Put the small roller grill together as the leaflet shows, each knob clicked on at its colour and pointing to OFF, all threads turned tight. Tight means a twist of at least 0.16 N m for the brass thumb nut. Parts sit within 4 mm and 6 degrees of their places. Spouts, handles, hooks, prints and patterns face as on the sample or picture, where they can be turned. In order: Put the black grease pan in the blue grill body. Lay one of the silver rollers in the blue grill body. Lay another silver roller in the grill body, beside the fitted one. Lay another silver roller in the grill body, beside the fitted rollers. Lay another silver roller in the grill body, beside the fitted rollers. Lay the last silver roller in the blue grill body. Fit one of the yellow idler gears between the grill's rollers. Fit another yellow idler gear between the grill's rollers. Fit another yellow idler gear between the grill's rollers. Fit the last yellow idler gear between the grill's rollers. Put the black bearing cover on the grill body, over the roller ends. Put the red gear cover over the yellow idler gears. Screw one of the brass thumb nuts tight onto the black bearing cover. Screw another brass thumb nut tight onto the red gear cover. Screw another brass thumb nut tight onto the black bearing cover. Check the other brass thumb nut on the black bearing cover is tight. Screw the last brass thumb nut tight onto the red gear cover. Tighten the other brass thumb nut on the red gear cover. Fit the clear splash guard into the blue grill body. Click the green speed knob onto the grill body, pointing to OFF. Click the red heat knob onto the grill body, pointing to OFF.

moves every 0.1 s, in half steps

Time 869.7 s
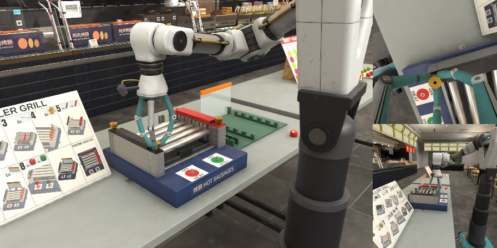C522 R476599455500600499503501600017t500486698i514503699m488513699e549537510

R502496498t500499500i501500500m500501500
R502494498t500499500i501501500m499500500
Rt500499500i501502500m497500500
R500494498t500499500i500503500m497500500
Rt500496500i503505500m496501500
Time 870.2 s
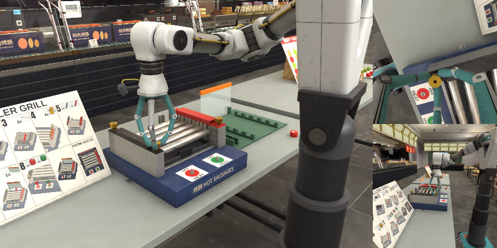C522 R477599455500600499504501600024t500482698i518503699m486514699e549537510

Rt500494500i504508500m495500500
Rt500495501m495498501
Rt500498501i501504500
R501498496
Rm499499500
hold
R501486496500498500500
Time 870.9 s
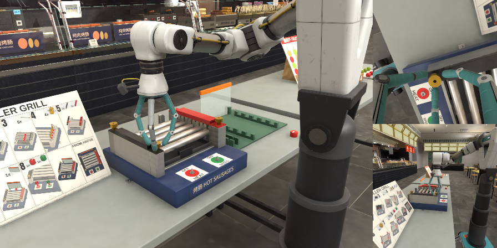C522 R477598455500600499504501600034t500477699i521511699m480512700e549537510

R500464498500494500500
R486444510500482500500
R463436535500462500500
R435442564500434500500
R407456590502402500500
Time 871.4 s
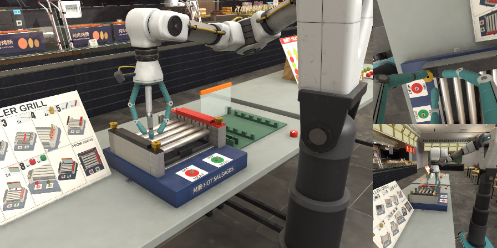C522 R472590459500600499487501599034t500477699i521511699m480512700e546531512

R391472606502380500500e458418512
R381484615502366502500
R381496617500362502500
R381508619500362502500
R392524608500376502500
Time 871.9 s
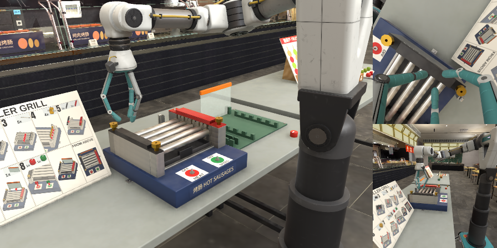C522 R450587481501600499417501556034t500477699i521511699m480512700e536517511

R411540587502402502500
R439550560502430502500
R467554532
R488546514
R497530504
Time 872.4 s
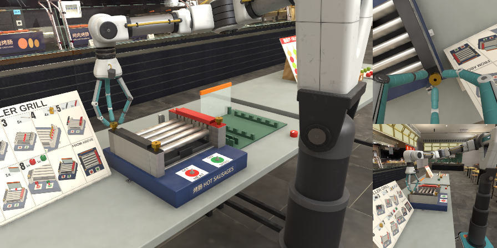C522 R438596493501600499401501512034t500477699i521511699m480512700e529516505

hold
R500504498
hold
hold
hold
Rt500505500i496498500m505497500
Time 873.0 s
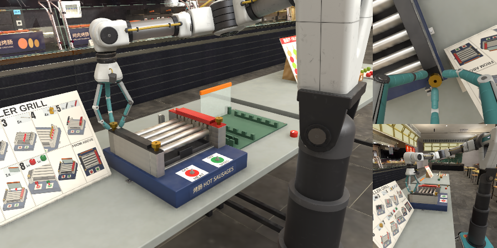C522 R438599494500600500401500511034t500477699i521511699m480512700e529517504

R501500496t500510500i491496500m509495500
Rt500503499i496498499m505497498
R501500496500504500500t500512496i484491495m516491494
R501500496500512500500t500522491i473484488m528484487
R501498496500524500500t500528488i466480483m535480482e502498500
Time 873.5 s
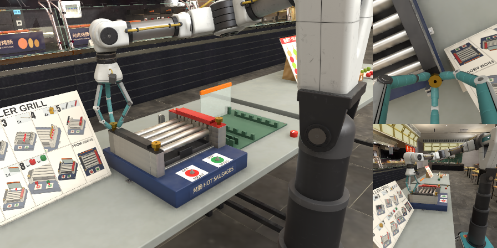C522 R438599494500600500401500513019t500484698i515508698m486508699e529517504

R501498496500538500500t500520493i475486489m526485489
R501496496500550500500t500520493i472485488m526484488
R501496496500558500500t500523492i468484485m528481486
R499496494500562500500t500526490i463484483m530478484
R499498494502552500500
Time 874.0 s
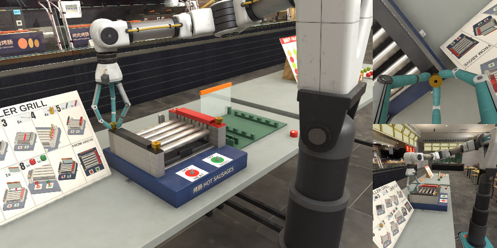C522 R438599494500600500410500543019t500485698i516504698m489511698e529518504

R499498496502540500500t500523491i466490485m525477486
R501496496500530500500t500524491i463491484m526474485
R501496496500526500500t500526490i461492483m526472484
R501496496500524500500t500525490i460493483m526470484
R499496496500522500500i460494483m525469483
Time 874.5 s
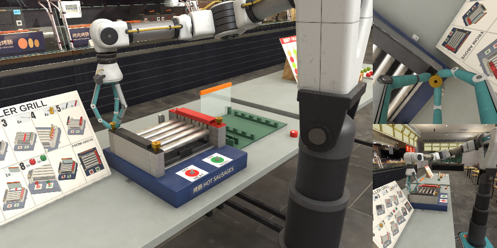C522 R438599494500600500422500562018t500486697i517502698m491513698e529520504

R498496498500522500500i459495483m524467483
R501498496500498500500
Ri458498483m523465483
hold
Ri458499483m523463483
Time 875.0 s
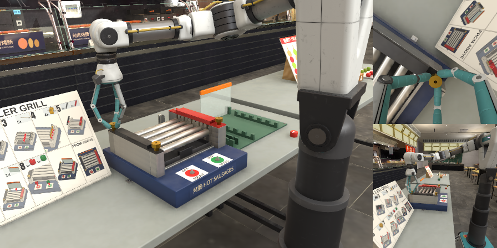C522 R438599493500600500423500564018t500486697i516502698m490512698e529520503

hold
Rt501517494i469498489m517473489
R502496498t500505499i491500498m505492498
R502494498t500499500i501500500m500501500
Rt500499500i501501500m499500500
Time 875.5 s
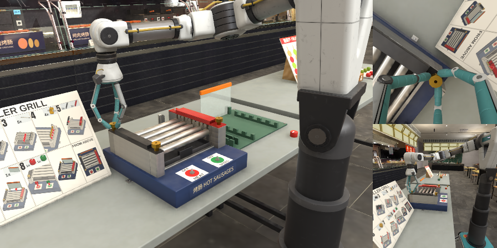C522 R438599493500600500422500563022t500484698i518503698m489515699e530520504

R500492498t500498500i501501500m498500500
Rt500498500i501502500m497500500
Rt500497500i501502500
hold
Rt500500499
Rt500501500
Rt500499501i501503500m496499500
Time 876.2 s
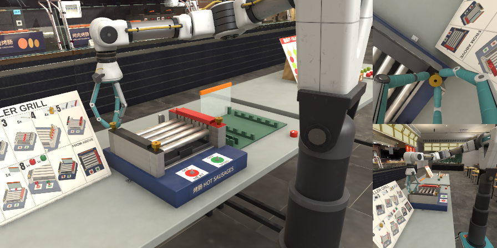C522 R438598494500600500423500564026t500482697i520505699m486515699e530520504

R503492496t500497502i501505501m495498501
R504472499500498500500t500496502i500505501m495498501
R512450502500496500500t500497501i500504501
R539438511500490500500m498499500
R571442524500484500500
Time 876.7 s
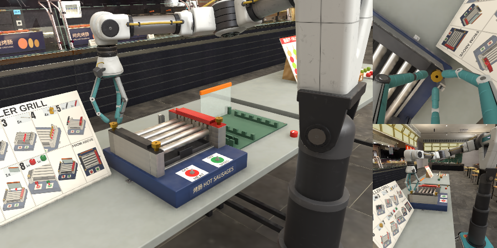C522 R440593494500600500422500562033t500477700i520511700m481512700e531518506

R609456541500478500500e597488586
R636472553500472500500e624492594
R653486559500468500500e641494592
R661496561500466498500e650496581
R663502561500462498500e654496570
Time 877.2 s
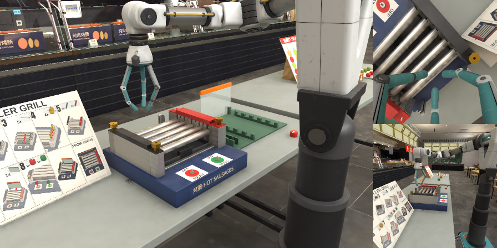C522 R464587504499600500412499547033t500477700i520511700m480512700e555516524

R663506561500460498500e657490560
R662510559500458498500e661482550
R662514559500456498500
R661516561500456498500
R661518561500454498500
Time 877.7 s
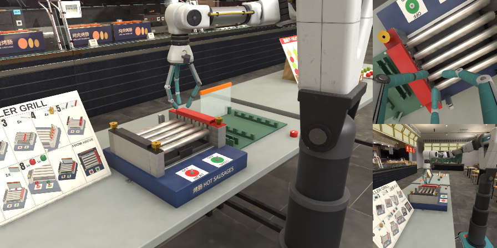C522 R496590517499600500402499520033t500477700i520511700m480512700e586513533

R661520561500452498500
R661518561500452498500
R661520561500452498500
R661520561500450498500
R661522561500450500500
